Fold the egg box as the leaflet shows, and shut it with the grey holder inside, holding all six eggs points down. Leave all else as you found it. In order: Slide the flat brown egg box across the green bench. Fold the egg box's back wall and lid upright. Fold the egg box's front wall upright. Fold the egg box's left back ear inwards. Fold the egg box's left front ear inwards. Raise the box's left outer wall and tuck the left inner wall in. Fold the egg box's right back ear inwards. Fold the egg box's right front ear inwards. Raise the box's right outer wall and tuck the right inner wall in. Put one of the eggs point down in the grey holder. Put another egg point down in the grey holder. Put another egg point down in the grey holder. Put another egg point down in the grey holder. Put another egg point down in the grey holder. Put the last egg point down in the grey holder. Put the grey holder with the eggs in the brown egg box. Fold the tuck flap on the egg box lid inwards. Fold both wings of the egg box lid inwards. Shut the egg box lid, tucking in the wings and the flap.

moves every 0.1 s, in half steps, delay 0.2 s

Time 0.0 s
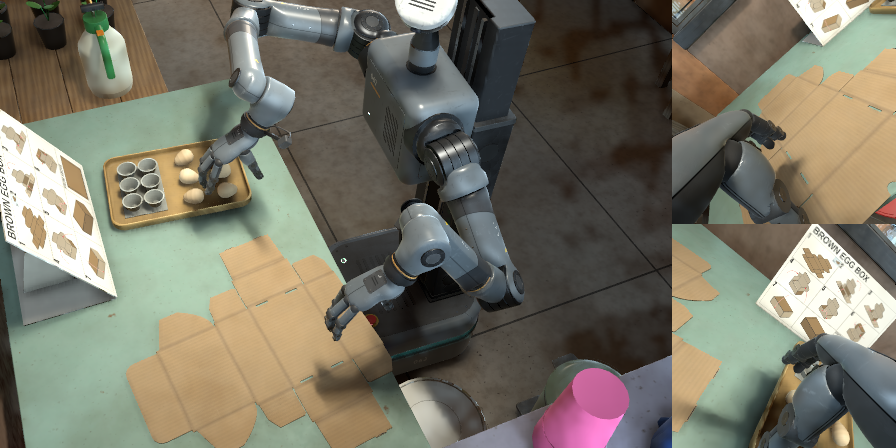C550 R456793528500600500406500466096t517487622i529606624m506607625r482607621e460750624 L524790441500600500594500534096t517513622i529394623m506393625r482393621e600810473

hold
R500496500 L500496500
R500488500e500488500 L500488500e500488500
R500476500e500476500 L500476500e501476501
R501464501e500464500 L501464501e501464501
R501456501e500458500 L501456501e499458499
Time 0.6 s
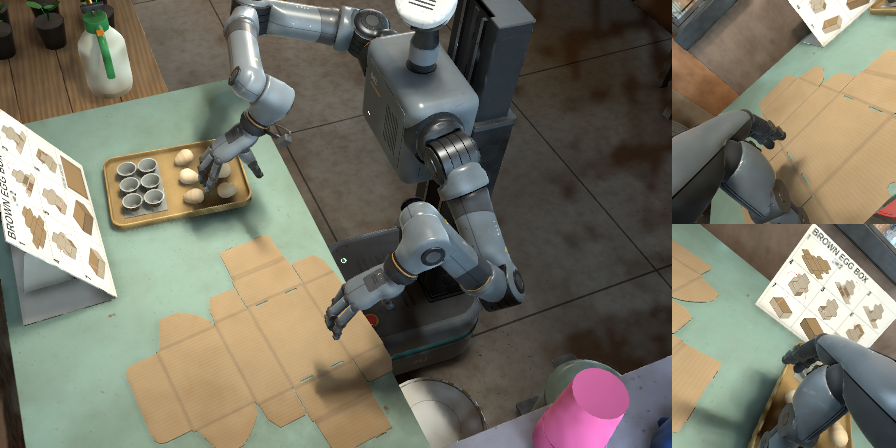C550 R456791528500600500406500466096t517487622i529606624m506607625r482607621e460749624 L524789441500600500594500534096t517513622i529394623m506393625r482393621e600809472

R500446500e500452500 L500448500e497452495
R499448501e500454500 L500448500e497452495
R499456501e500456500 L500454500e499456499
R500460500e500458500 L500458500e501458501
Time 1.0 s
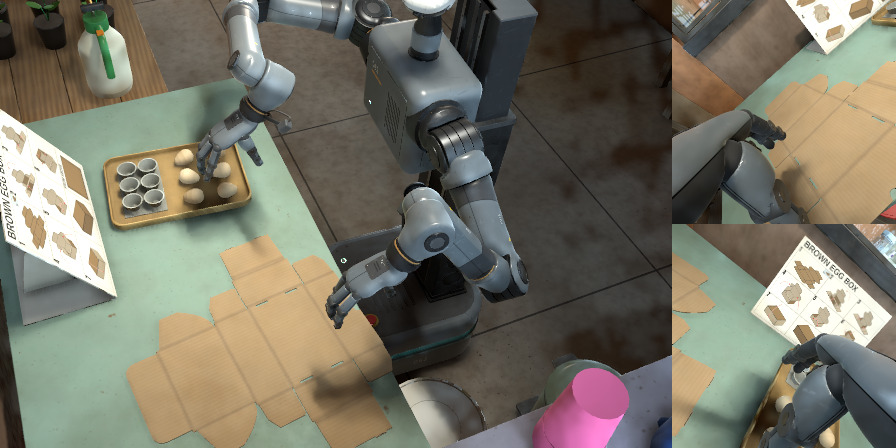C550 R457781528500600500406500466096t517487622i529606624m506607625r482607621e460740624 L524778441500600500594500534096t517513622i529394623m506393625r482393621e600800472

R500458500e500458500 L500460500e501458501
R500458500e500458500 L500458500e500460500
R500458500e500458500 L499456501e499458499
R500458500e500458500 L499456501e500458500
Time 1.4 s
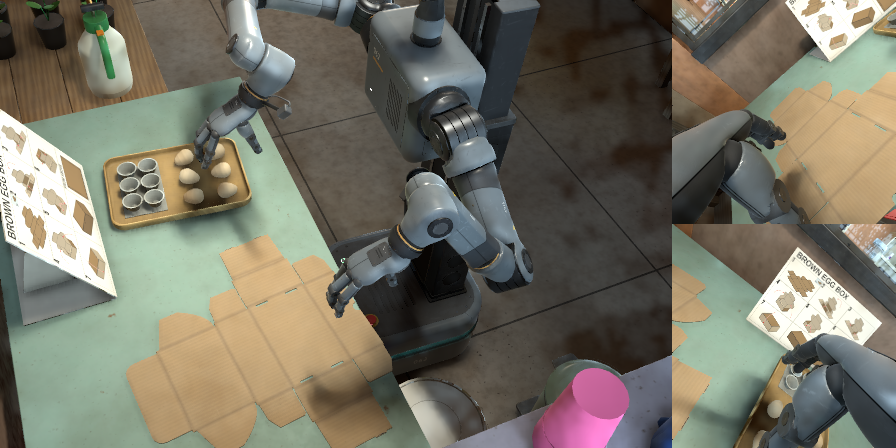C550 R456771528500600500406500466096t517487622i529606624m506607625r482607621e460731624 L524769441500600500594500534096t517513622i529394623m506393625r482393621e600791472

R500458500e500458500 L500458500e501458501
R500458500e500458500 L500460500e501460501
R501460501e500460500 L500462500e501462501
R501460501e500460500 L500460500e500460500
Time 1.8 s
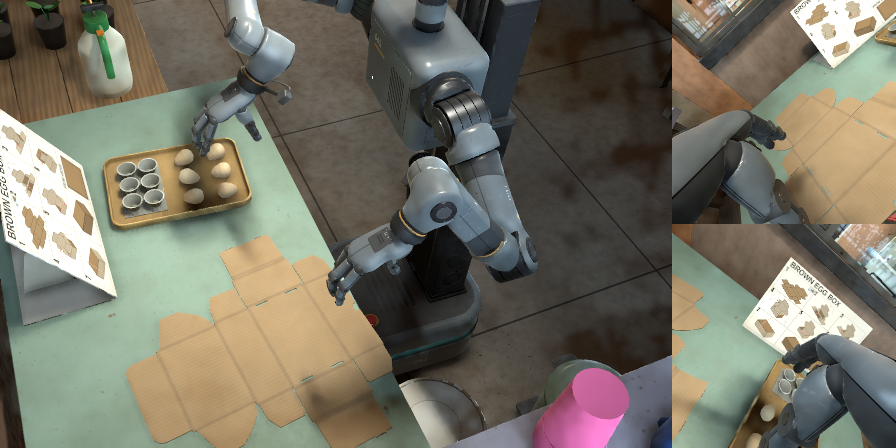C550 R456762528500600500406500466096t517487622i529606624m506607625r482607621e460721624 L524760441500600500594500534096t517513622i529394623m506393625r482393621e600781471

R500460500e500460500 L501460501e501460501
R500460500e500460500 L501460501e500460500
R500462500e500460500 L500462500e500462500
R500466500e500464500 L500466500e500464503
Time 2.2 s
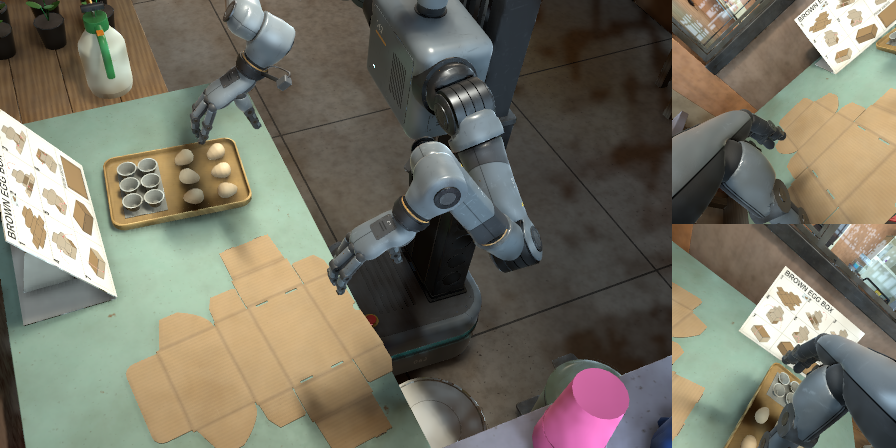C550 R457752528500600500406500466096t517487622i529606624m506607625r482607621e460710624 L524750441500600500594500534096t517513622i529394623m506393625r482393621e600771472

R500476500e499470501 L500476500e503470508
L500488500
hold
R500500500
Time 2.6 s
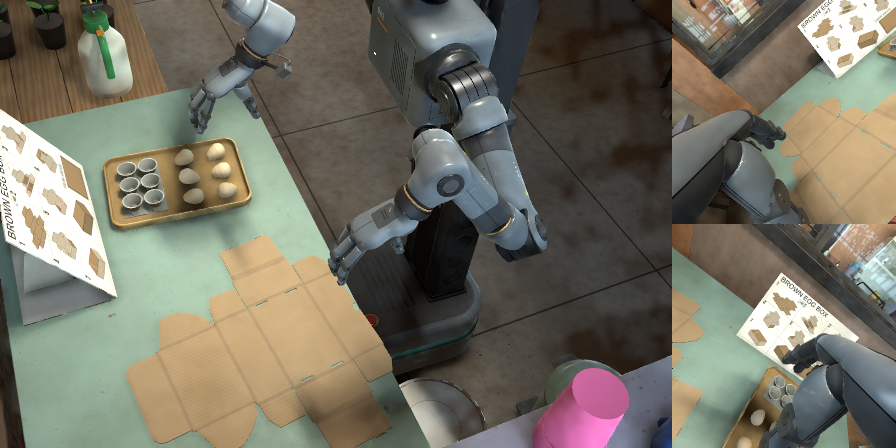C550 R457747528500600500406500466096t517487622i529606624m506607625r482607621e460705624 L524745441500600500594500534096t517513622i529394623m506393625r482393621e600765472

hold
hold
hold
B499500495
B497500485
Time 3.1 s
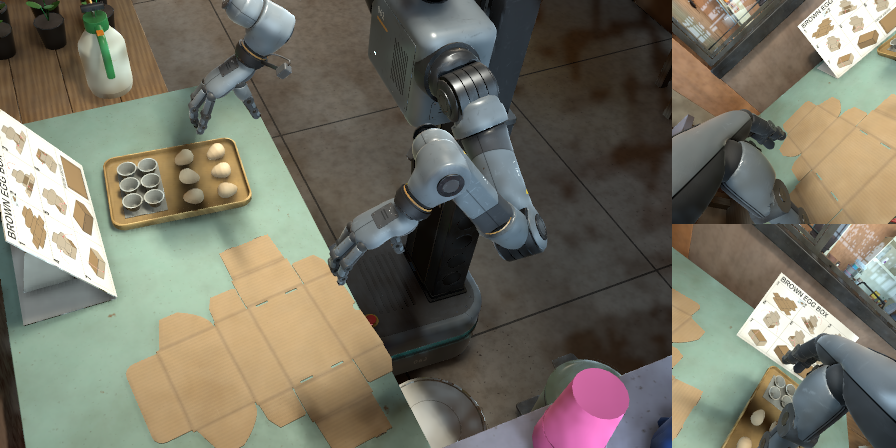C550 R457748528500600500406500466096t517487622i529606623m506607625r482607621e460705624 L524745441500600500594500534096t517513622i529394623m506393625r482393621e600765473

B494500470
R499498504 L499498504 B490500455
L498498506 B488501443
R500498506 B486501435
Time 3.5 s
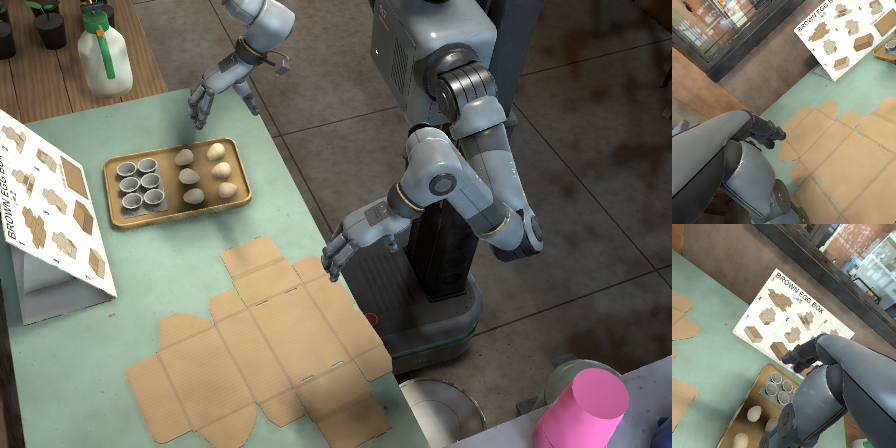C550 R456748532500600500405500470096t517487622i529606623m506607625r482607621e463704629 L519745443500600500595500530096t517513622i529394623m506393625r482393621e597765472

B485501430
R501500501 L500498500 B484501426
B483501424
B484501426
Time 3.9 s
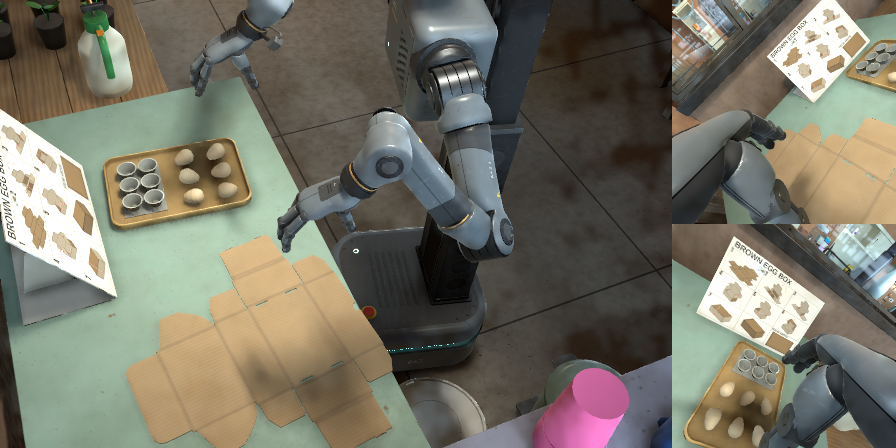C550 R453747557500600500401500488096t517487622i529606623m506607625r482607621e479704650 L499745457500600500599500512096t517513622i529394623m506393625r482393621e582765470

B485501430
L500500500 B486501437
B488501448
R500498497 B491501460
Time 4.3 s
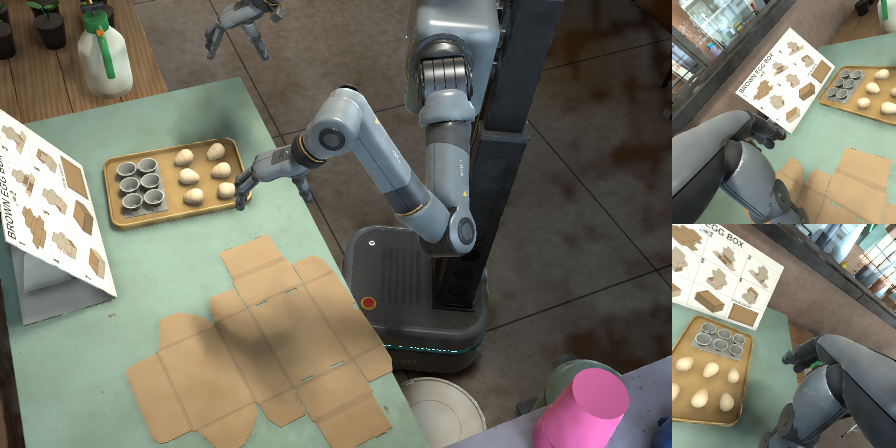C550 R458747585500600500401500510096t517487622i529606623m506607625r482607621e502704671 L480745478500600500600500490096t517513622i529394623m506393625r482393621e563765472

L501500496 B494500474
R498500496 B497500488
L501502496 B496500503
L500502497 B488500518
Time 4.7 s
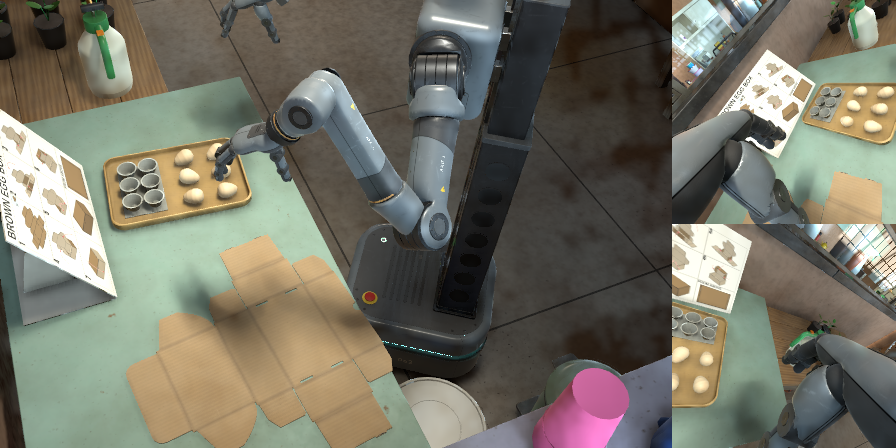C550 R463747601500600499403500523096t517487622i529606623m506607625r482607621e518704680 L471745491500600500597500477096t517513622i529394623m506393625r482393621e553765475

B476499535
R508494494 L510496495 B466499550
R512492492 L515496492 B458498561
B452497569
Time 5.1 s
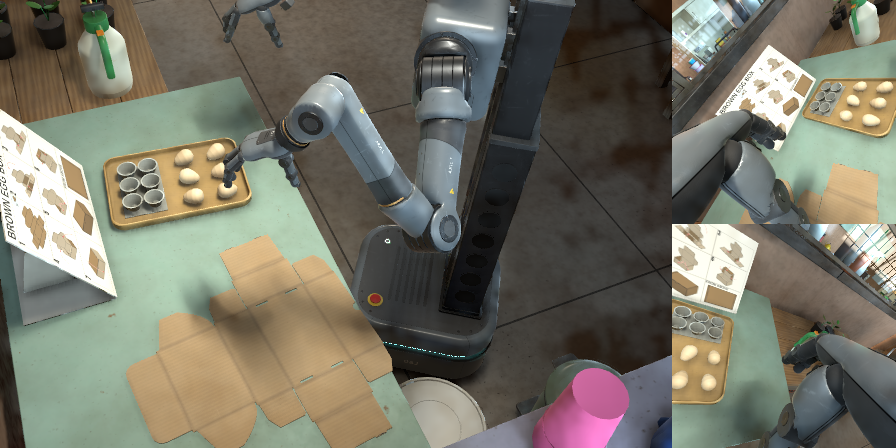C550 R466748594501600499402501519096t517487622i529606623m506607625r482607621e519704675 L479745485501600499598499481096t517513622i529394623m506393625r482393621e563765473

R503500500 B449497573
B450497571
B453497566
B458497559
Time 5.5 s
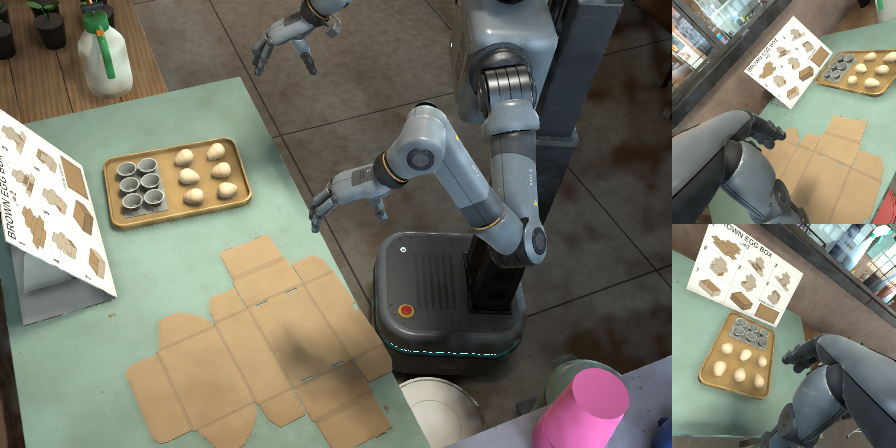C550 R487747566500600500400500499096t517487622i529606623m506607625r482607621e522704656 L522745462500600500600500501096t517513622i529394623m506393625r482393621e605765467

B466498547
B477499531
R492502503 L492500503 B488499515
R489504506 L488500505 B501500508
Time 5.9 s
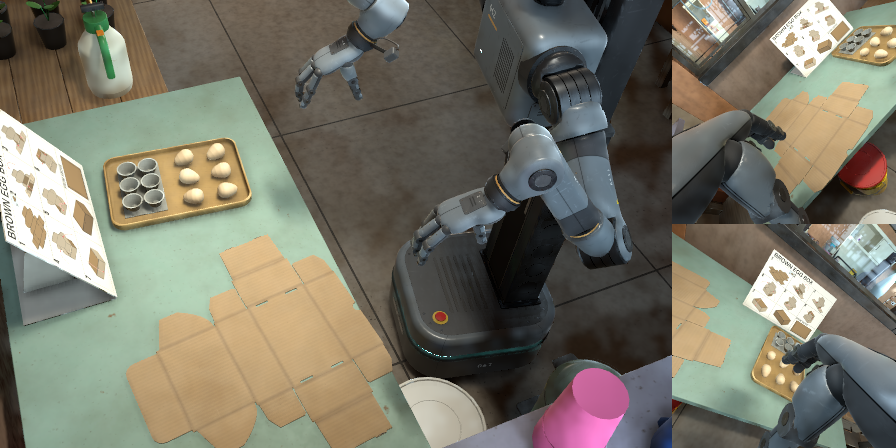C550 R513747544500600500402500480096t517487622i529606623m506607625r482607621e529704639 L567745449500600500598500520096t517513622i529394623m506393625r482393621e648765470

B516500515
R493504499 L493502499 B532500532
R494504492 B545502549
L495506490 B553503561
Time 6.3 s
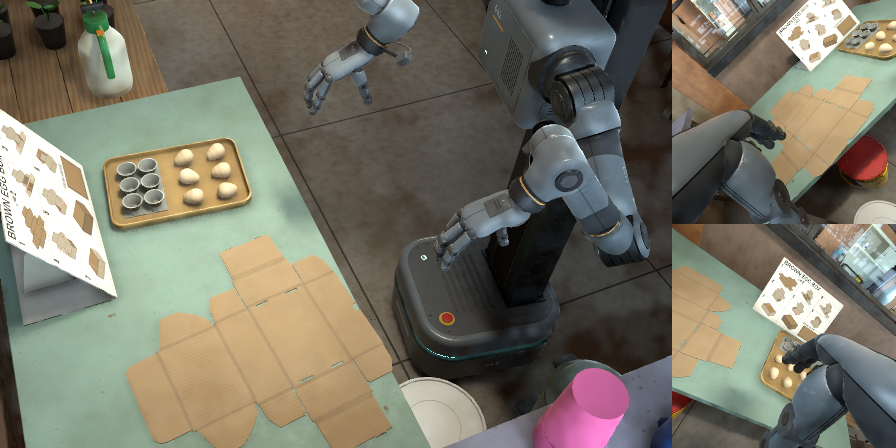C550 R513747542500600500403500477096t517487622i529606623m506607625r482607621e526704637 L570744448500600500597500523096t517513622i529394623m506393625r482393621e649765469

B557503564
B556503558
L503498503 B549502552
B538501540
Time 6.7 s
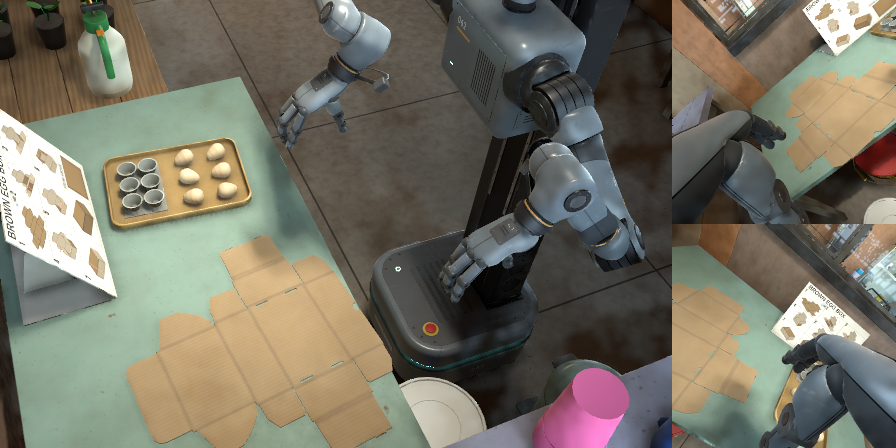C550 R500748515500600500408500462096t517487622i529606623m506607625r482607621e499704612 L571745432500600500592500539096t517513622i529394623m506393625r482393621e646765467

B524501525
L506496505
R506494508 L505496507
hold
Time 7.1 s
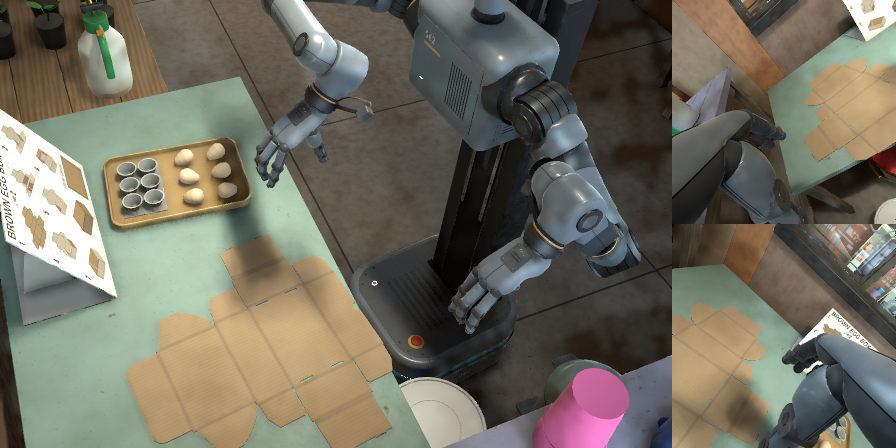C550 R492748493501600500413501450096t517487622i529606623m506607625r482607621e479704589 L574746420501600500586499550096t517513622i529394623m506393625r482393621e645765465

hold
hold
L496502496
hold
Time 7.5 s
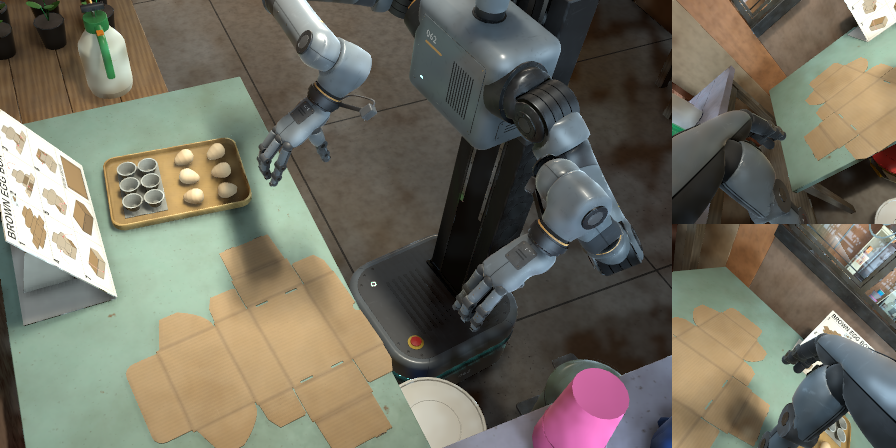C550 R494747495500600500413500450096t517487622i529606623m506607625r482607621e480704590 L575745421500600500587500550096t517513622i529394623m506393625r482393621e645765465

hold
hold
hold
hold
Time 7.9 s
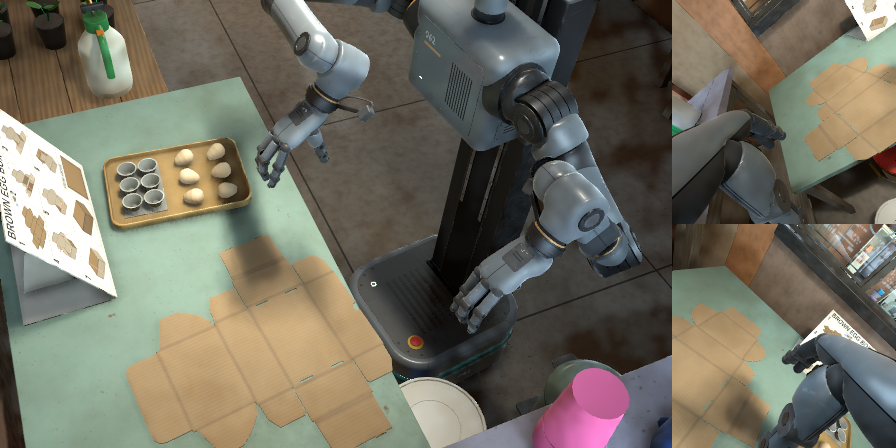C550 R493747495500600500413500450096t517487622i529606623m506607625r482607621e480704590 L574745421500600500587500550096t517513622i529394623m506393625r482393621e644765465

R504502498500500497500
R511506496497498492500
R521512492495496485500
R530518487491494476500e497514503
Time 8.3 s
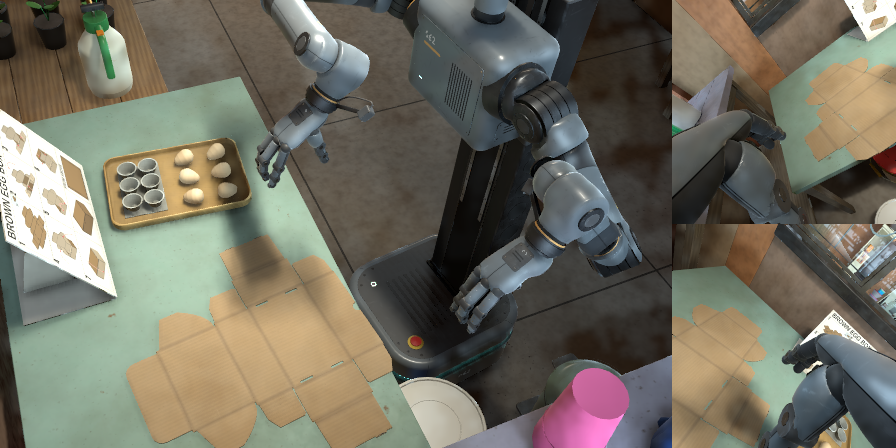C550 R493747494501600500413501450096t517487622i529606623m506607625r482607621e480704590 L574745421500600500587500550096t517513622i529394623m506393625r482393621e644765465

R541520483488494471500e496516507
R551518478485494463500e495524509
R561514476482494454500e495532509
R566508473478498446500e494540513
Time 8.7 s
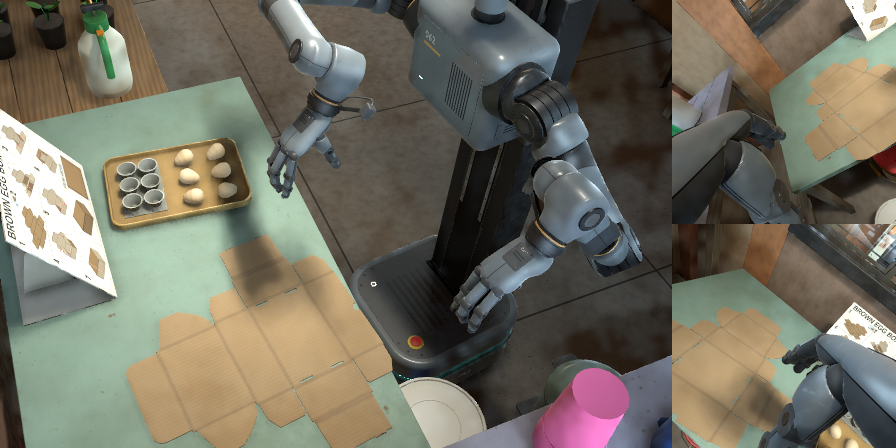C550 R500751492517598494416512447096t517487622i529606623m506607625r482607621e479708591 L574745421500600500587500550096t517513622i529394623m506393625r482393621e644765465

R569496470475500438500e495546512
R570480466472504429500e495548514
R562464464468510424500e498554517
R544446462467516417500e500558518
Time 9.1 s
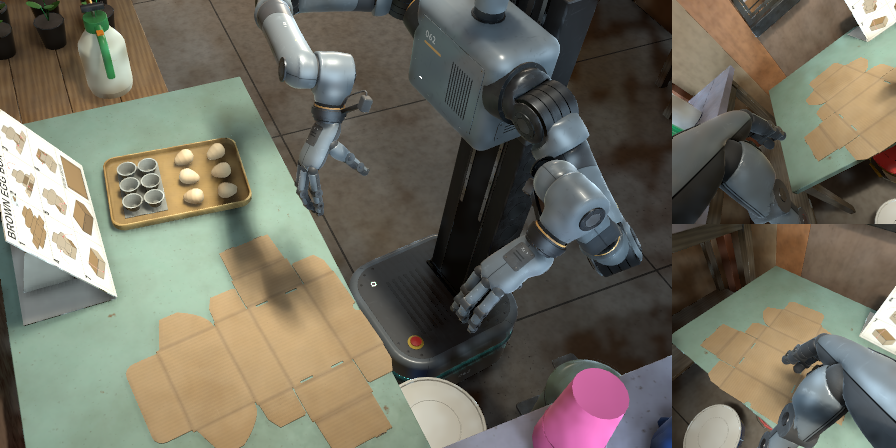C550 R516752485553583482426534441096t517487622i529606623m506607625r482607621e478716593 L574745421500600500587500550096t517513622i529394623m506393625r482393621e644764465

R522430460465524410500e502558525
R490420460466532406500e505566528
R452414463467540401500e508564531
R412422467468548397500e512568532
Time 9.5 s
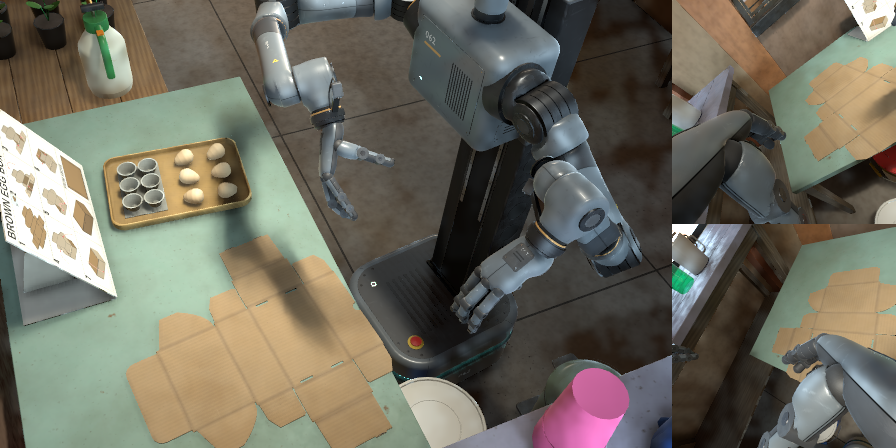C550 R527736475587524456451561438096t517487622i529606623m506607625r482607621e478730598 L574745421500600500587500550096t517513622i529394623m506393625r482393621e644765465

R379436473473554391500e516568527
R377456476484552382500e516560515
R401480474496542374500e515548495
R427506468505530371500e514538481
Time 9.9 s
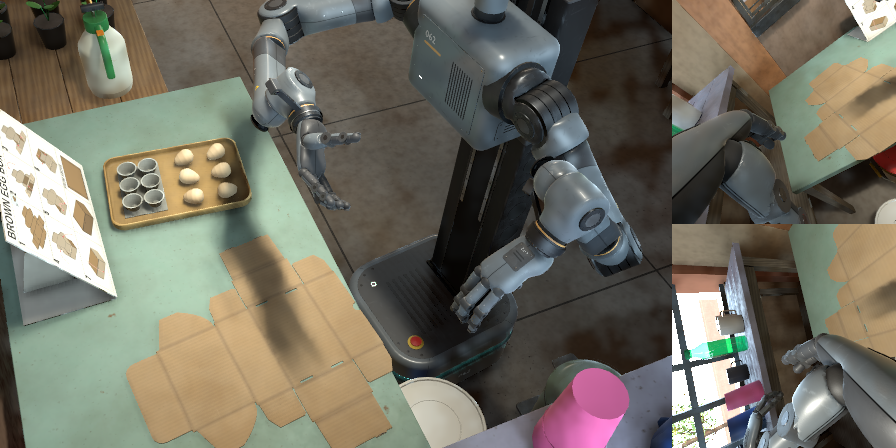C550 R510720468563461433478574436096t517487622i529606623m506607625r482607621e480740602 L574745421500600500587500550096t517513622i529394623m506393625r482393621e644765465

R440536463510526370500e515532474
R445570465518528371500e517530472
R460604470525528372500e517530475
R481632476532526376500e517528475
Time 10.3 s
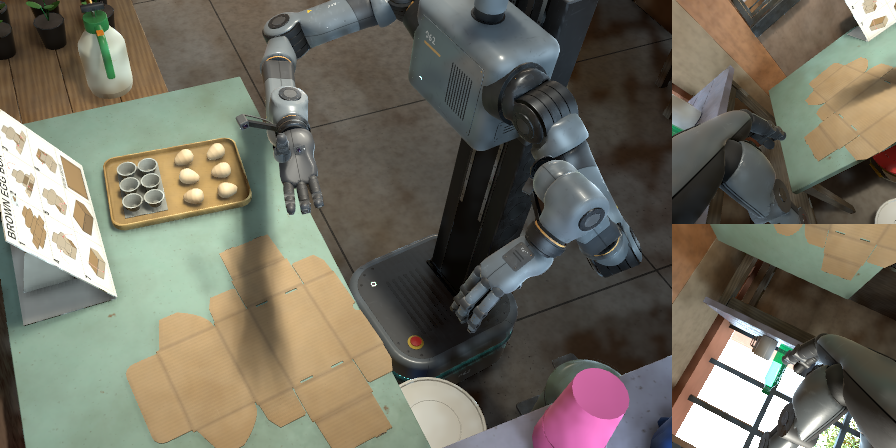C550 R490719461492437423534571438096t517487622i529606623m506607625r482607621e483748599 L574745421500600500587500550096t517513622i529394623m506393625r482393621e644765465

R500652484537526380500e518528476
R506654502538528384500e518526486
R482642529536534387500e513524503
R447624557528542386500e509524526
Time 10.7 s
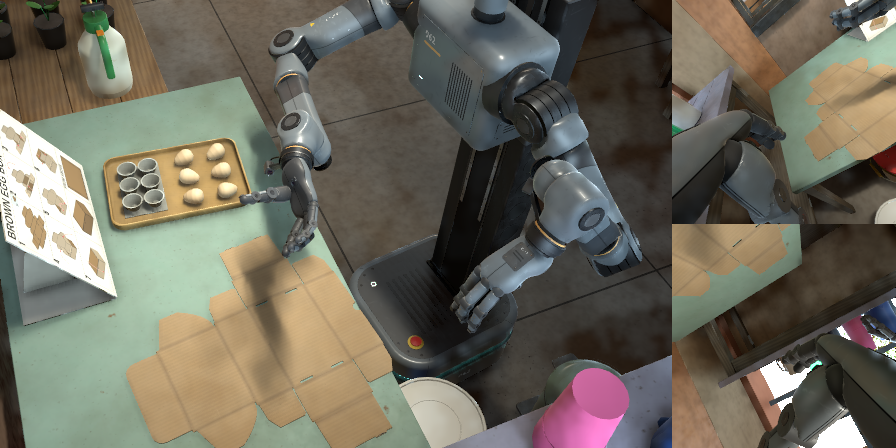C550 R482748455439491422572534440096t517487622i529606623m506607625r482607621e487755594 L574745421500600500587500550096t517513622i529394623m506393625r482393621e644765465

R428608575523548389500e508524539
R437596580518548395500
R457584579515544401500
R475572574514540408500
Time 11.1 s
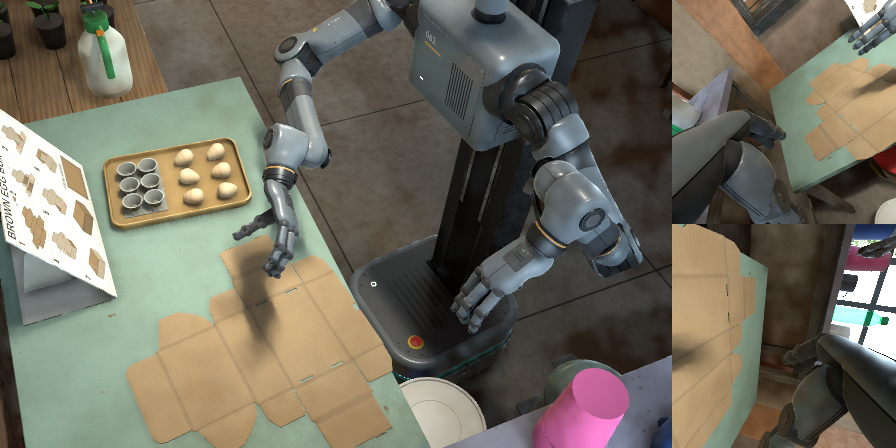C550 R474778467442561446561489422096t517487622i529606623m506607625r482607621e490761599 L574745421500600500587500550096t517513622i529394623m506393625r482393621e644765465

R484558569512538417500
R494546561511534424500
R499536555509528433500
R501526547508524440500
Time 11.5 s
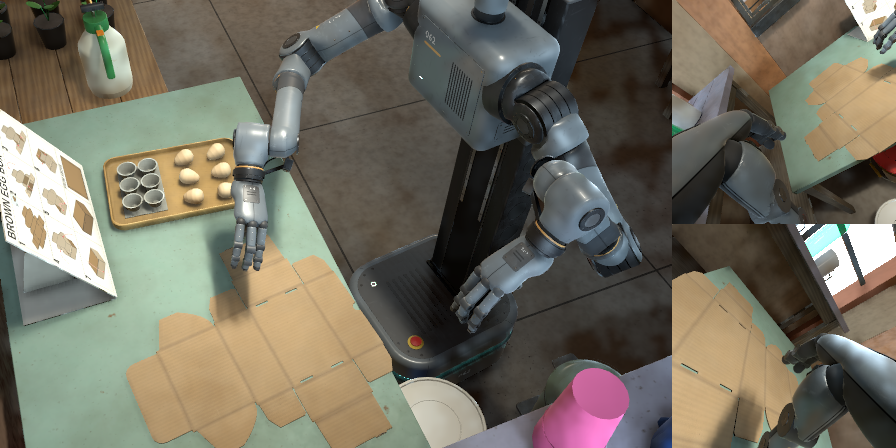C550 R468797485489594469513470405096t517487622i529606623m506607625r482607621e493766609 L574745421500600500587500550096t517513622i529394623m506393625r482393621e644765465

R502520540507522450500
R503512532505518459500
R504508525504512466500
R504504520503508476500
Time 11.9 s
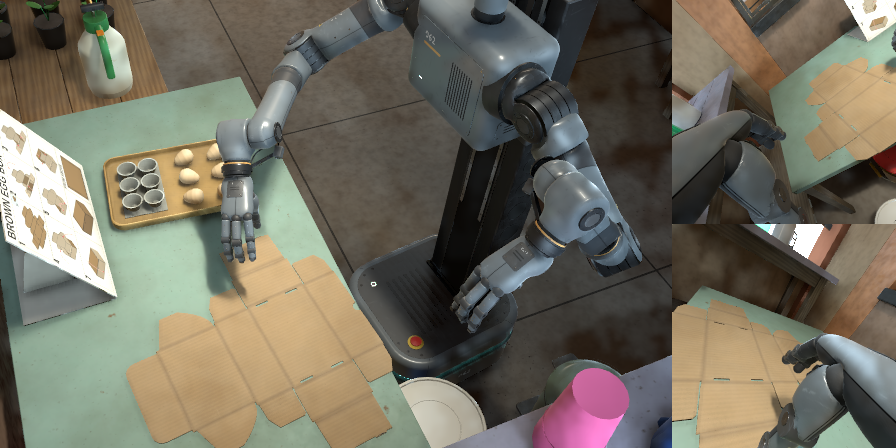C550 R470802494521594473487475404096t517487622i529606623m506607625r482607621e494768613 L574745421500600500587500550096t517513622i529394623m506393625r482393621e644765465

R504504511502506486500
R500502506501504493500
hold
R500498500
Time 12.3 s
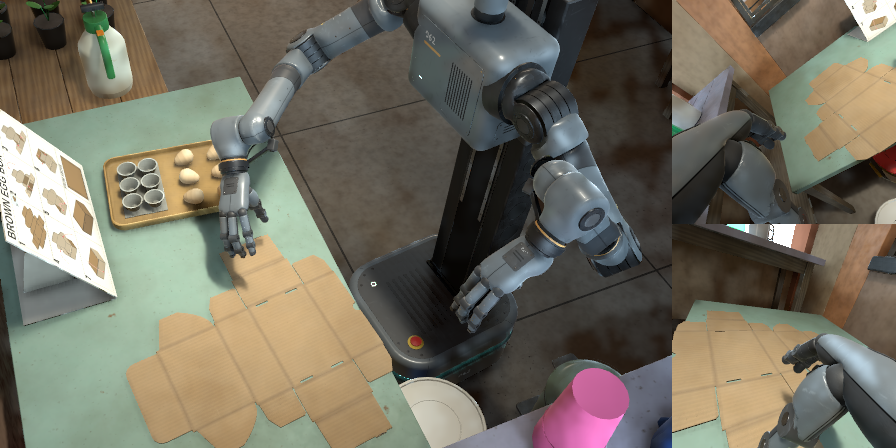C550 R471803498537589472475481405096t517487622i529606623m506607625r482607621e496769616 L574745421500600500587500550096t517513622i529394623m506393625r482393621e644765465

hold
hold
R500512500 L459500498504502504500e510472485
R500524500 L418500497509504508500e499458467
R500528500 L399502496509504508500
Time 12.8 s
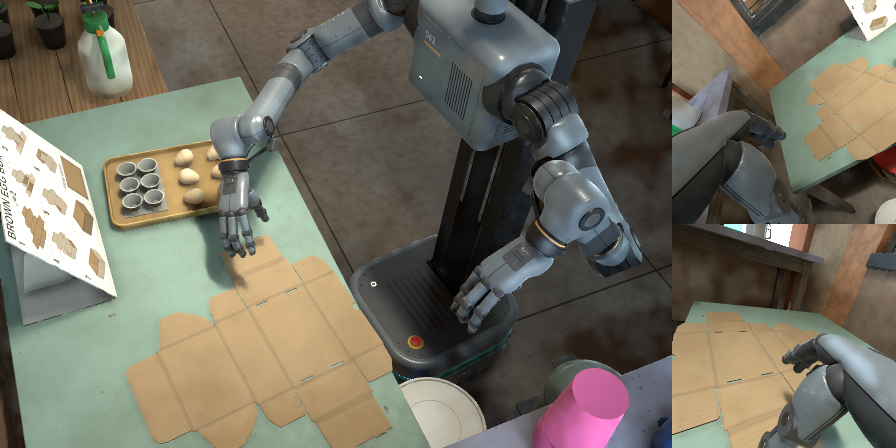C550 R471803499538588472474481405096t517487622i529606623m506607625r482607621e496769616 L574745421500600500587500550096t517513622i529394623m506393625r482393621e644765465

R497528500 L398504495509504511500
R499528501 L409518497508506512500
R501526501 L425534498508506512500
R503526500 L439556497509504511500
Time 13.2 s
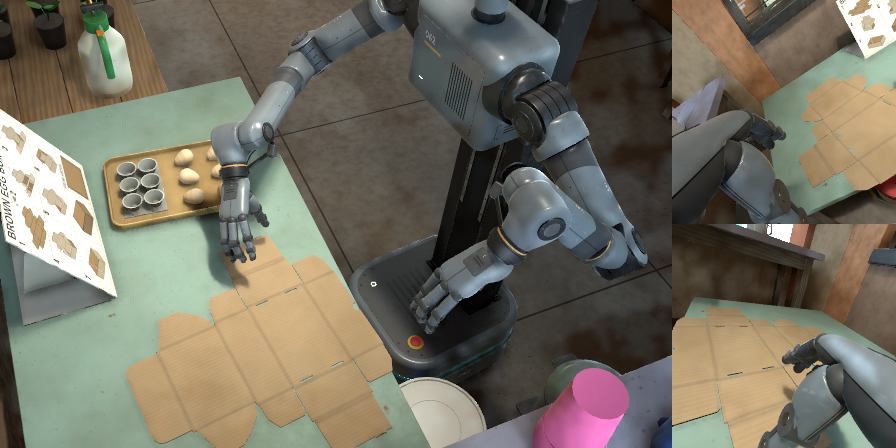C550 R471809499538588472474481405096t517487622i529606623m506607625r482607621e497770615 L552746420494600508588502547096t517513622i529394623m506393625r482393621e639757456

R500526500 L449574497511504512500
R500528500 L456588498508504512500
R500526500 L459592498508504512500
R499526501 L460592497509504511500
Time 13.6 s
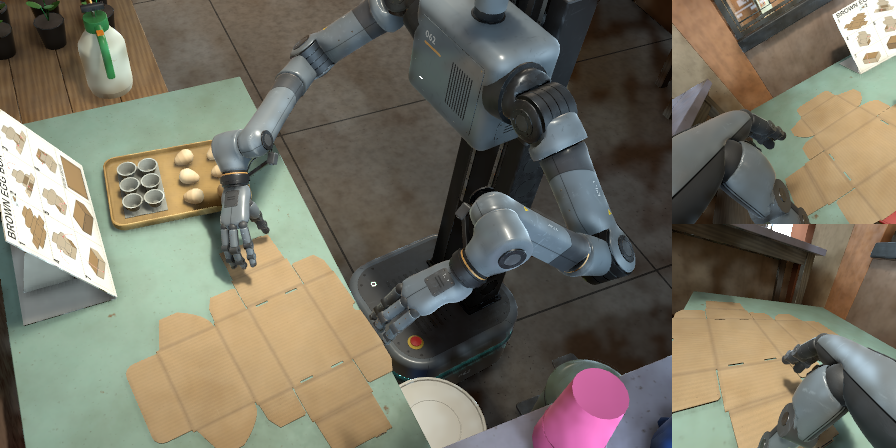C550 R471814499538588472474481405096t517487622i529606623m506607625r482607621e498772614 L539759419487598515590505544096t517513622i529394623m506393625r482393621e636763458

R499524501 L460592497509504511500
R500516500 L459594498509504511500
R503516503 L457594497509504511500
Rt498501500 L457592497508504509500
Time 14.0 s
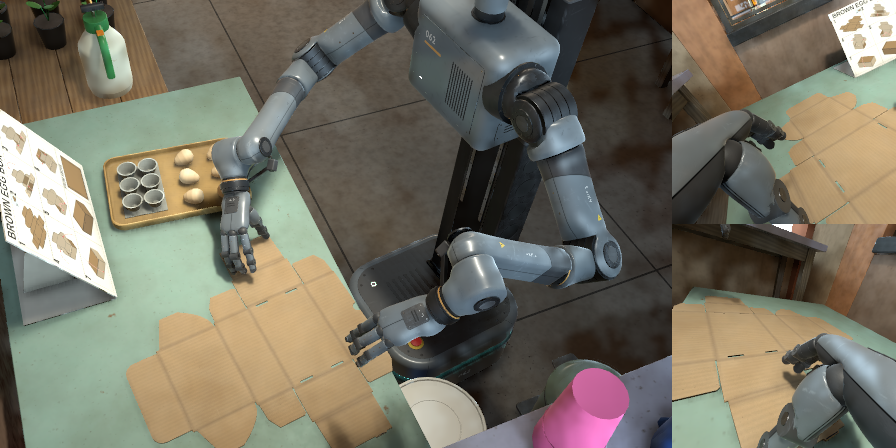C550 R471818498538588472474481405096t518486622i529606623m506607625r482607621e499772613 L532776419482596521591508542096t517513622i529394623m506393625r482393621e633769462

L457592497508502509500
Rt497502500 L462594498509502511500
L467596498509504511500
Rt496502501 L476596497508504509500
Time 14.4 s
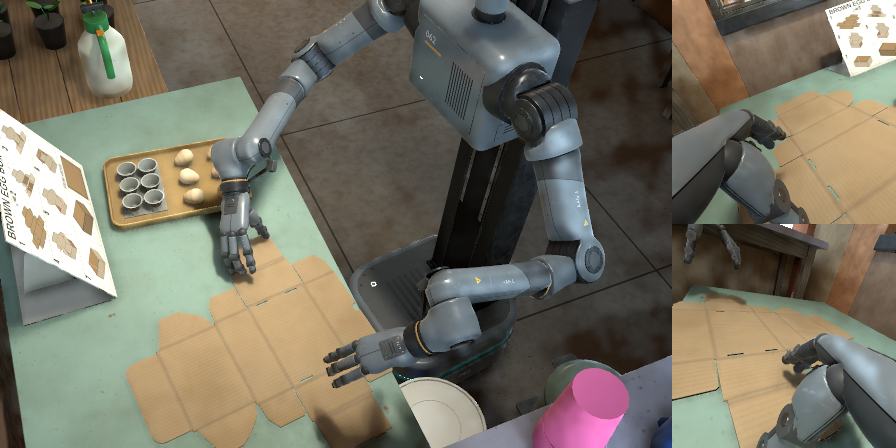C550 R471818498538589474474483405096t519486622i529606623m506607625r482607621e499772613 L522799418475592529591512539096t517513622i529394623m506393625r482393621e626776466

L484592497506502508500
L493558499
Rt496502500 L497520500501500501500
Rt495502500
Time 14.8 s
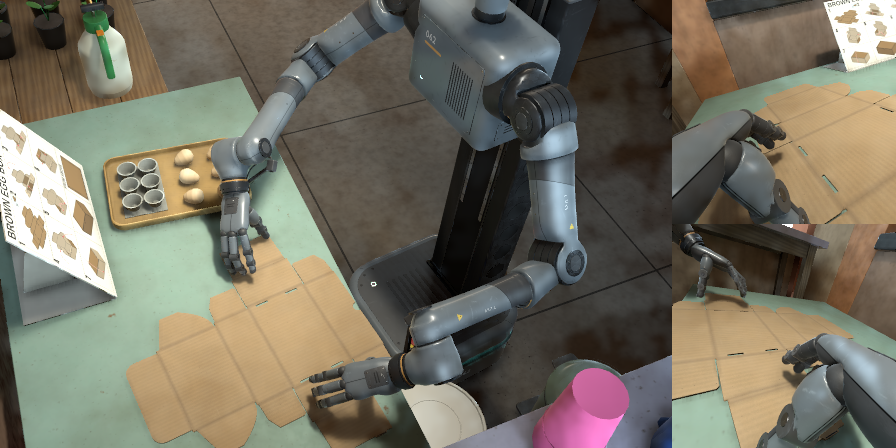C550 R471818498538589474474483405096t518487622i529606623m506607625r482607621e499772613 L518817418471589535591516537096t517513622i529394623m506393625r482393621e621780469

hold
Rt499499500
Rt513505502i501507497m500503500r500501500
Rt545535498i502518491m500516497r499507497 Lt498499500
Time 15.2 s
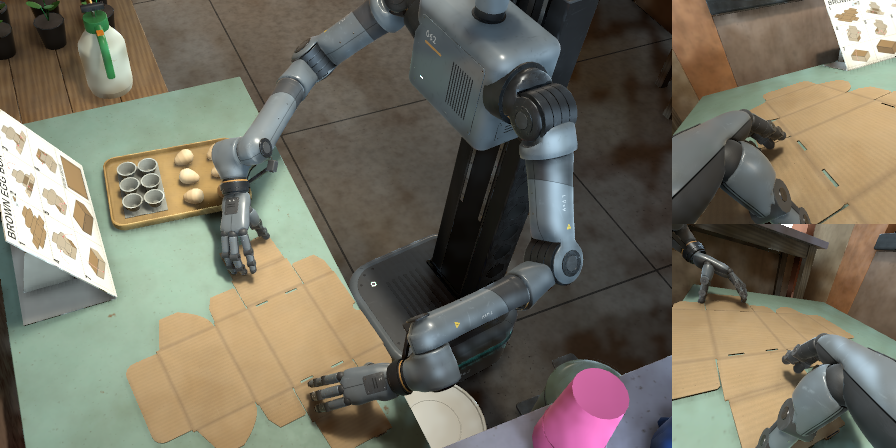C550 R471819498538589474474483405096t518487622i529606623m506607625r482607621e499772613 L517819418470589536591516537096t518513622i529394623m506393625r482393621e620780469

R504514501497498500500t561567482i503530480m500529491r498520491
Rt544590462i503529477m500537482r497525486
Rt502585454i502518484m500529481r497527481
Ri501506493r498517486 Lt498497501
